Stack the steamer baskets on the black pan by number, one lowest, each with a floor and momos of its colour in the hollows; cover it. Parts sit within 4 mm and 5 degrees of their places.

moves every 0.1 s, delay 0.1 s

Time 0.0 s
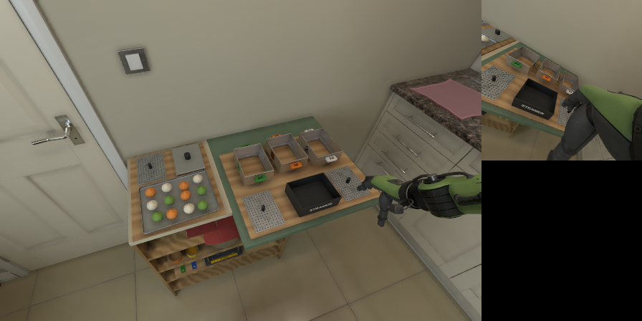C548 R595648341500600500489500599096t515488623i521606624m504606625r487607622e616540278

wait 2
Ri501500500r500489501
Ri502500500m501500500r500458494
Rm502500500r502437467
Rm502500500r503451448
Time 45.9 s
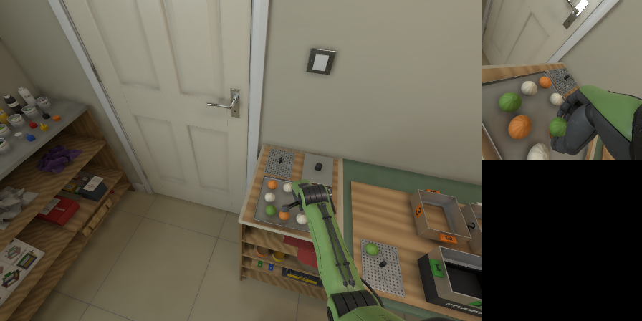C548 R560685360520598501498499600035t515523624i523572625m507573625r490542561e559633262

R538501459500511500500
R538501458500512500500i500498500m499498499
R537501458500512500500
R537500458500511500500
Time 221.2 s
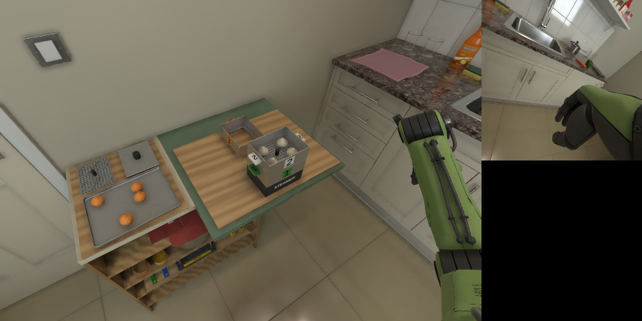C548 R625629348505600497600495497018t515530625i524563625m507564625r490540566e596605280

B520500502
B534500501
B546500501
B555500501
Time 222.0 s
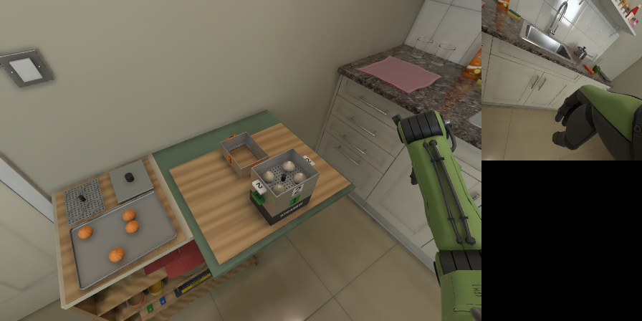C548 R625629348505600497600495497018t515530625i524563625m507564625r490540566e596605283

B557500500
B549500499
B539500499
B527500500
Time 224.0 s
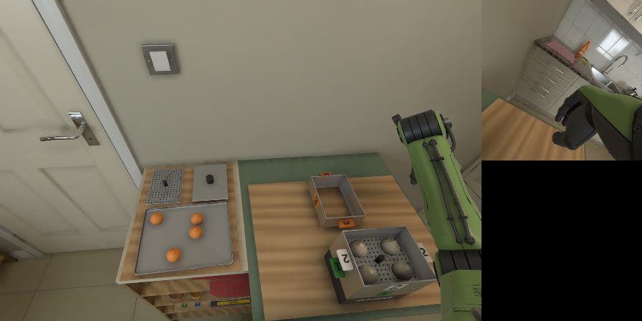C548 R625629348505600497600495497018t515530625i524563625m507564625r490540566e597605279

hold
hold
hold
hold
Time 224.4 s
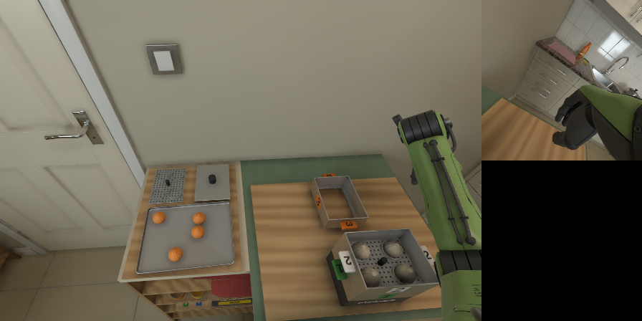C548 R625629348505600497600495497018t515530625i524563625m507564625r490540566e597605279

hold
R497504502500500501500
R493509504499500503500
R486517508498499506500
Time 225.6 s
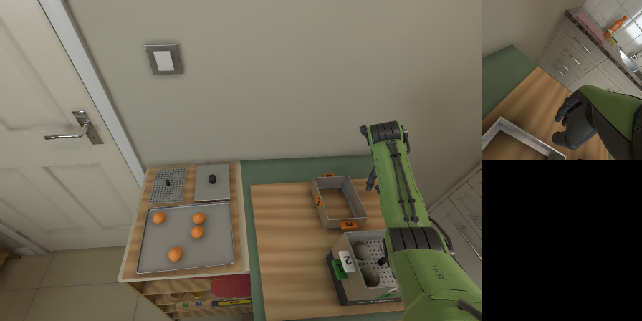C548 R604655360477596487597524500018t515530625i524563625m507564625r490540566e577608294

R490512506499499503500
R495505503
hold
R500500500500500500500
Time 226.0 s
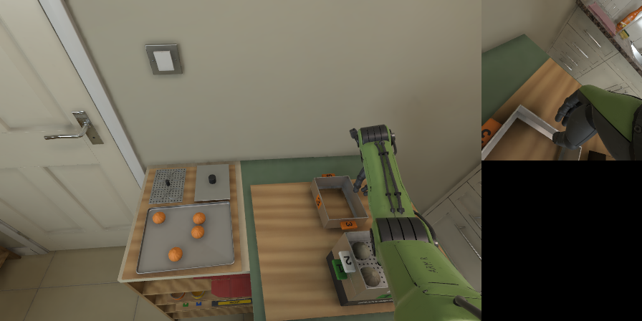C548 R600660362472595485596528501018t515530625i524563625m507564625r490540566e575608296

hold
R500501500
R500507500
R500515499500500501500
R500524499
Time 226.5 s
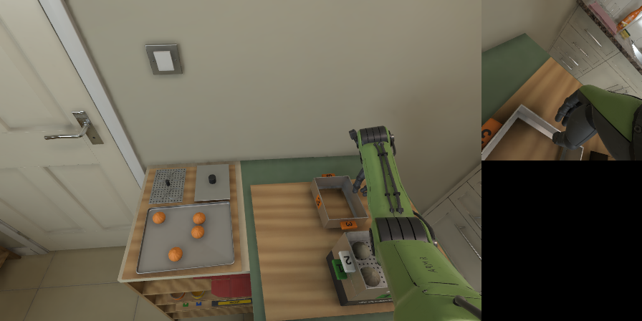C548 R600663362472595485596529501018t515530625i524563625m507564625r490540566e575608296

R500529500501500501500
R500527500
R500520500501500501500
R500510500501500500500
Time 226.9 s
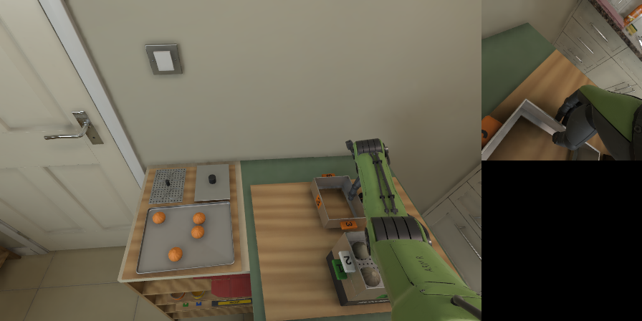C548 R600674362470594486595530501018t515530625i524563625m507564625r490540566e573608297

hold
hold
Rt500505500i500496500m500496500
Rt500506500i500495500m500495500
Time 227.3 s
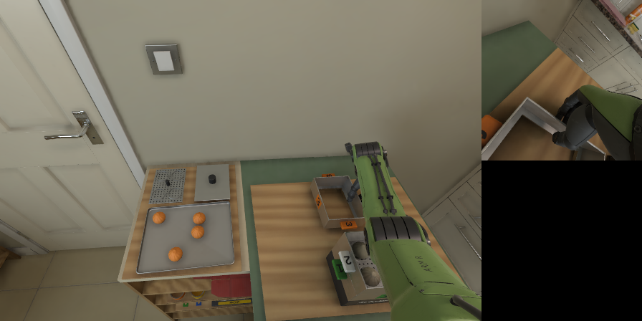C548 R600674362470595486595530501016t515531625i524562625m507563625r490540566e573609297

Rt500506500i500495500m500495500
Rt500506500i500495500m500495500
Rt500505500i500495500m500495500
Rt500506500i500494500m500495500
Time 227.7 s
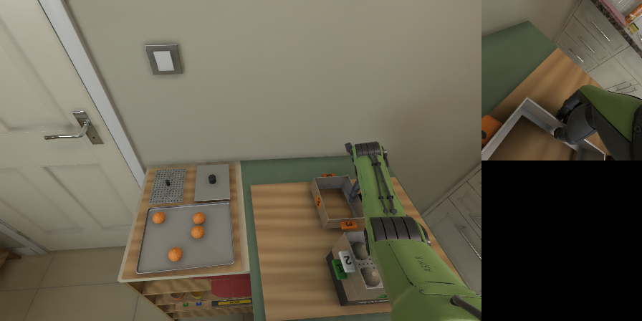C548 R600674362470595486595530501003t515538625i524556626m507556625r490540566e573609296

Rt500501500m500495500
Rt501508497i499497498m499498498
Rt501514495i498495497m499496497r500500497
Rt502519493i498494497m499494496
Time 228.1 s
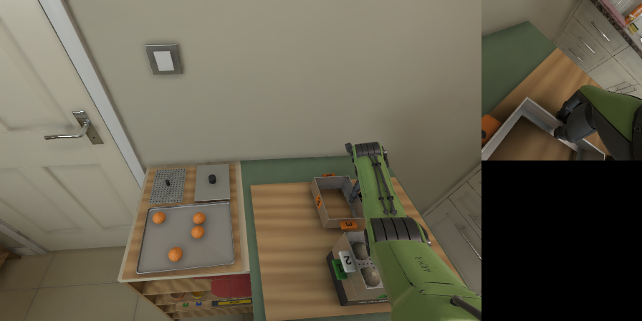C548 R600674362471595486595530501000t515540625i524555626m506555625r490541565e573609296

Rt502516494i498492497r500500497
Rr500500497
hold
Rt501514495r500500497
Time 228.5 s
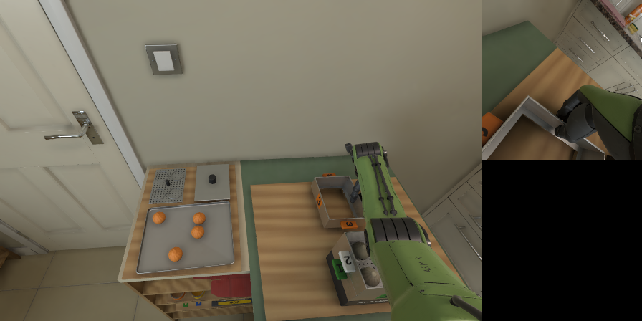C548 R600674362471595486595530501000t515541624i524555625m506555625r490541561e573609296

R500499502
Rr500501497
hold
hold
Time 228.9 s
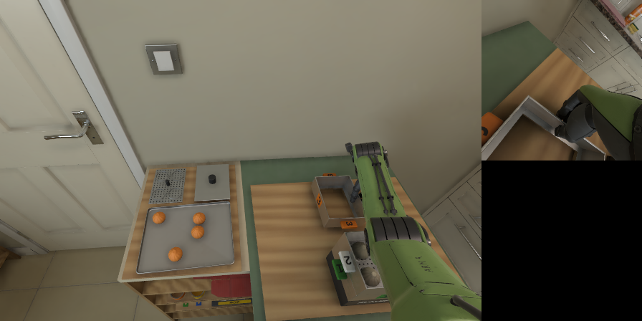C548 R600674362471595486595530501000t515541624i524555626m506555625r490542557e573609296

R499494501500499500500r500501498
R498487501499496500500
R495476502499492499500
R491467504499488500500
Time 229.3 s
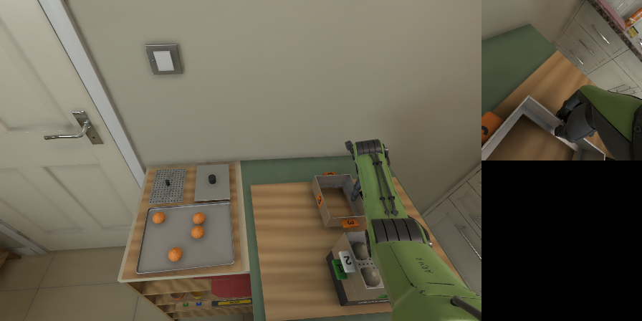C548 R599667362473595484595529509000t515541624i524555626m506555625r490542556e573610295

R485463506499485500500
R479463507499483501500
R476465508500481501500
R475467509500480501500
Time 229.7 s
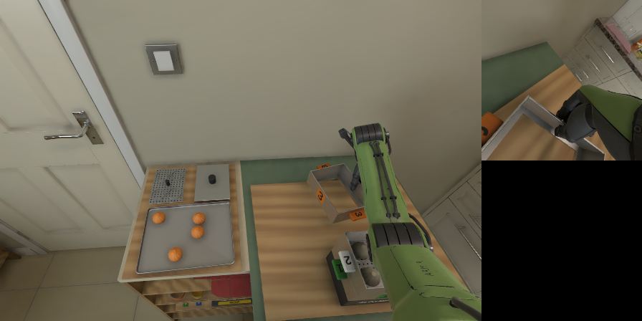C548 R591652365478595477590529532000t515541624i524555626m506555625r490542556e573611294

R475469508500481501500
R476470508500481501500
R476471508500481501500
R476471508500481501500
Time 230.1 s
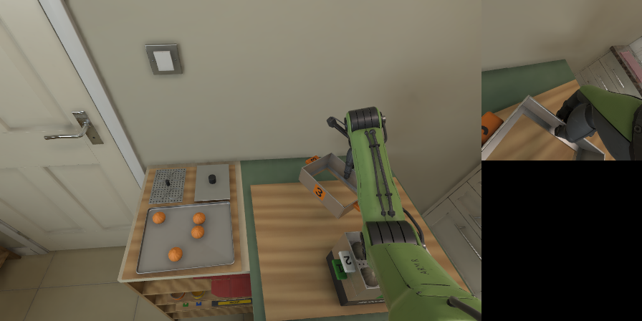C548 R583642367484595472579529554000t515541624i524555626m506555625r490542556e570610296

R476471508500481501500
R477470508500481501500
R478474506500483500500
R482477506500486500500
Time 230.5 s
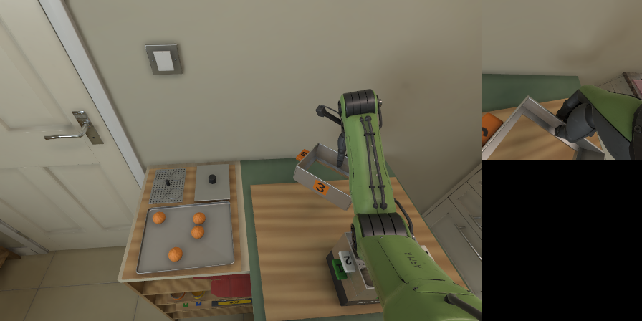C548 R575630370492595470562529573000t515541624i524555626m506555625r490542556e566608300

R486484504500490500500
R491489503500493500500
R495495501
hold
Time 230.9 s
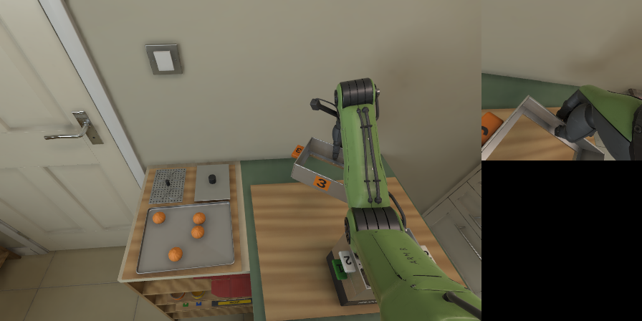C548 R571625371495595469554529579000t515541624i524555626m506555625r490542556e564607302

hold
hold
hold
hold
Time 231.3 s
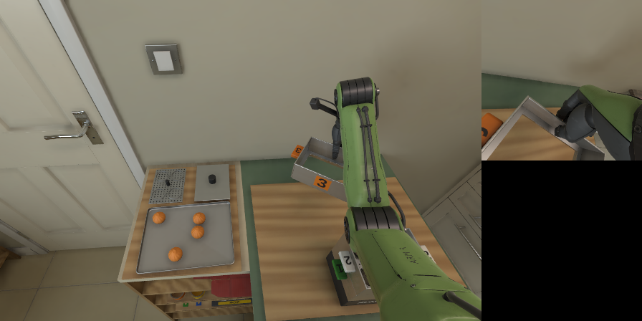C548 R571625371495595469554529579000t515541624i524555626m506555625r490542556e564607302

R499500499
Ri497491497r500501500
hold
hold
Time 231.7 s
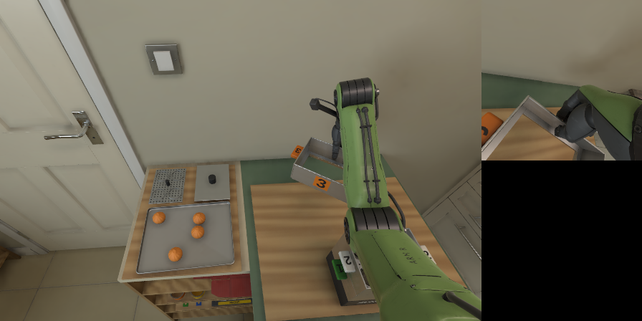C548 R571625370495595469554529579000t515541624i523555626m506555625r490543556e564607302

B498500497
B493500487
B485500471
R501498498 B478501455
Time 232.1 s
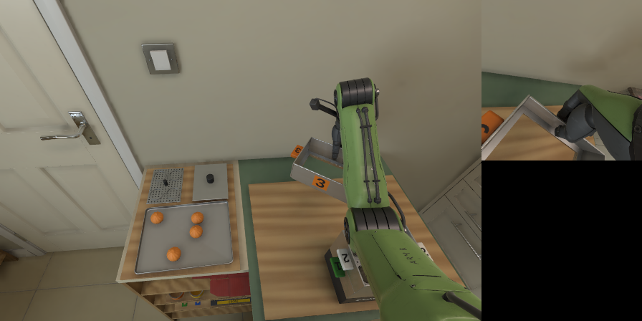C548 R571626370495595469554529579000t515540624i523555626m506554625r490543556e565607300

R502497496 B471502443
B466502434
B462502429
R499499500 B461503426
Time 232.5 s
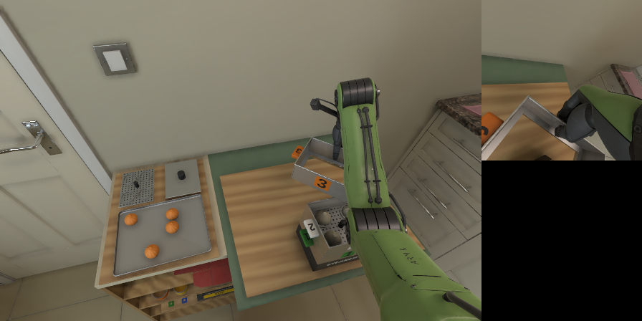C548 R571625370495595469554529579000t515540624i523555626m506555625r490543556e561607305

B461503425
B463503429
B467502437
R498499500 B472502447
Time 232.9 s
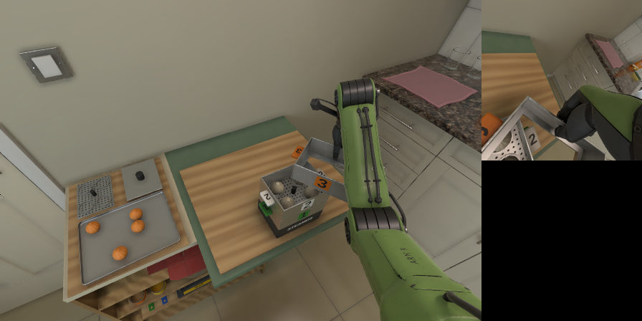C548 R571625371495595469554529579000t515540624i523555626m506555625r490543556e564607302

R497499501499500500500 B479501460
B486501473
R498500502 B494501488
hold
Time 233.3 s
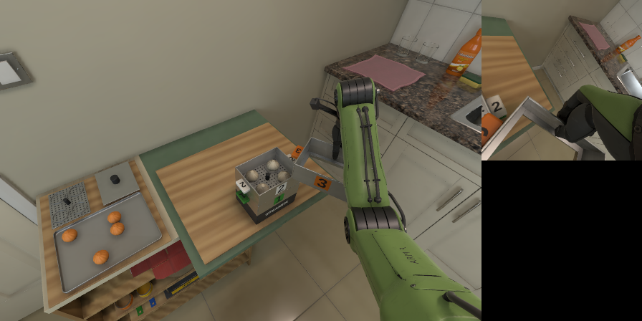C548 R571625371495595469554529579000t515540624i523554626m506555625r490543556e564607302

hold
R499500501
hold
hold
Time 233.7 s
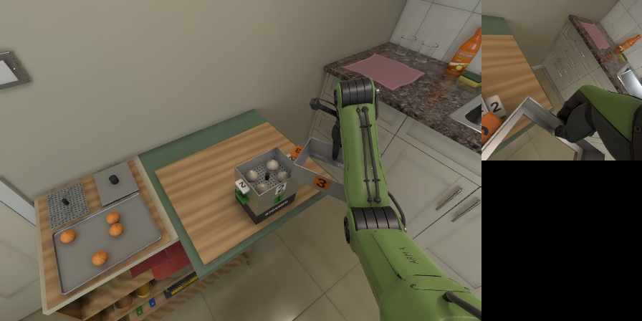C548 R571625371495595469554529579000t515540624i523555626m506555625r490543556e564607302

R496499500500498500500t500514495 B500500500
R491499501499495500500
R482498502499491501500
R475497502499487501500
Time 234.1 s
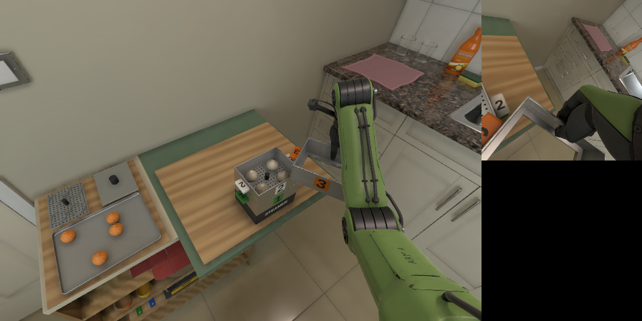C548 R567625371497595468548530583000t514540624i523554626m506555625r490543556e562608302

R468496502500484502500
R464496502500481502500
R462497503499480502500
R463497503499480502500
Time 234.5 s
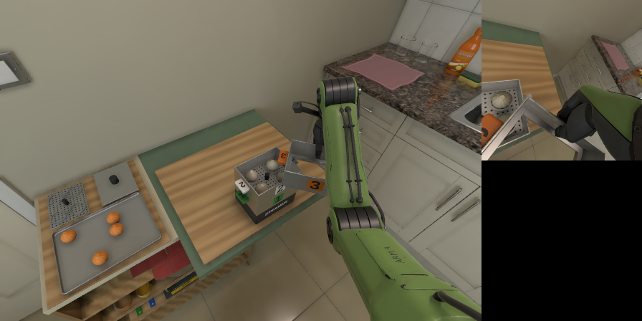C548 R552624372504594468521531593000t514540624i523554626m506555625r490543556e553609303

R463497503499481502500
R462496502499481502500
R462496502499480502500
R462497502499480502500
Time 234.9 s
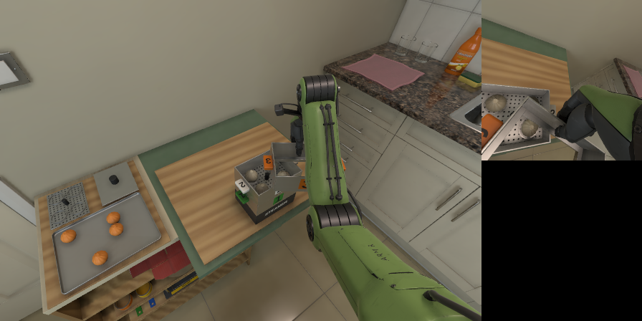C548 R539623373510594469497532595000t514540624i523554626m506555625r490543556e543608305

R462497503498480502500
R462497503498480502500
R461497502499480501500
R462497501499481501500
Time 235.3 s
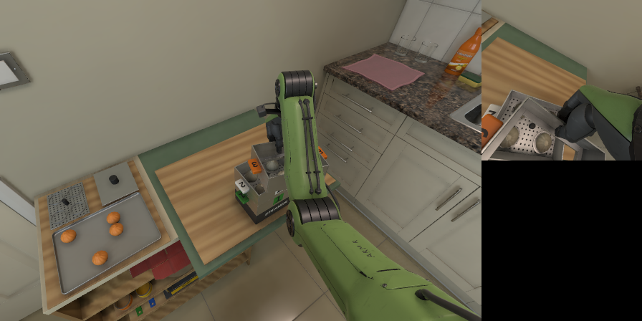C548 R522622374519594472466533588000t514540624i523554626m506555625r490543556e533606306

R465496501499483501500
R470497501499485501500
R478498501499489501500
R487499500499493500500
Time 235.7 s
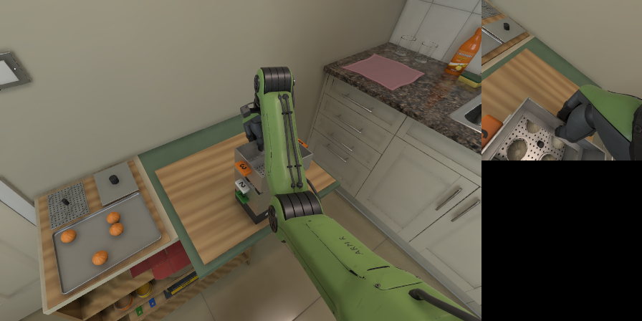C548 R511621375523594475451534580000t514540624i523554626m506555625r490543556e525603308

R494499500
hold
hold
hold
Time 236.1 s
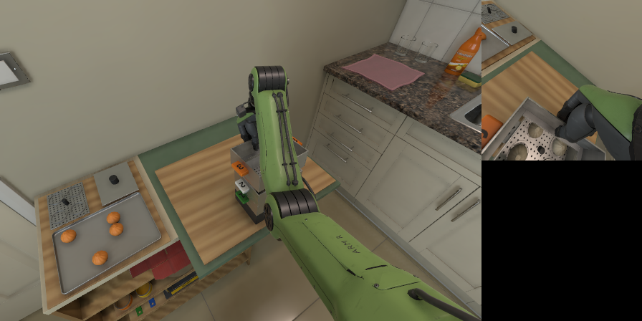C548 R510621375523594475448534579000t514540624i523554626m506555625r490543556e524602308

hold
hold
R501499499
R502499499
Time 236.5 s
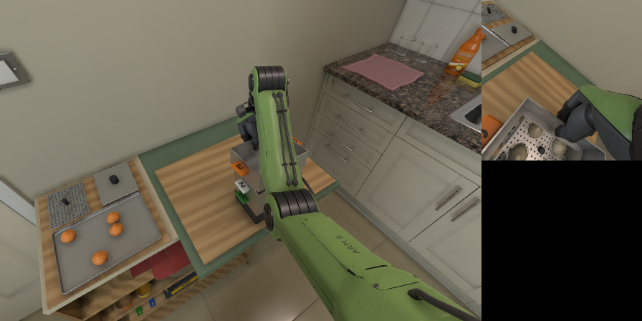C548 R510621375523594475448534579000t514540624i523554626m506555625r490543556e524602308

hold
hold
hold
R502503504
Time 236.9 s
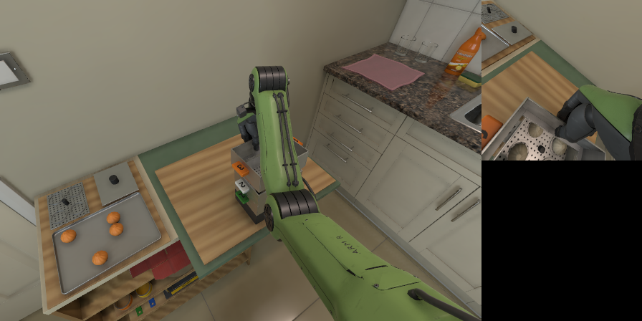C548 R510621375524594475449534579000t514540624i523554626m506555625r490543556e524602308

R503506508500501499500
R504507510
R504507510500501499500
R504507509500501499500
